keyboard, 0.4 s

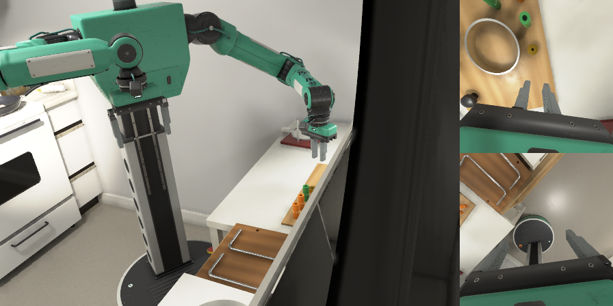R -250 354 879, 0 100 0, -88 0 -48, 110. L 237 610 1177, 0 100 2, -62 -2 78, 24. Base. Camera 724, -5 43 90, 99 11 0

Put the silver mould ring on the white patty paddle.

L> d8 f28 s104 e23
